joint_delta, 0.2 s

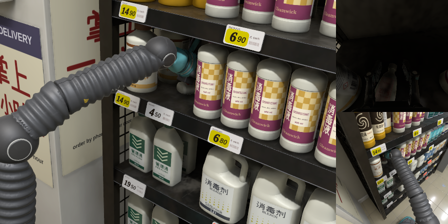R joints 18 -1 76 13 43 166, 637 -149 972, 89 -13 -44, -14 -99 0, 53. Torso joints 58. Camera -323 -729 1385, 72 55 -43, 62 -78 5

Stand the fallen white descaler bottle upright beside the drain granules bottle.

R496532458477560520500
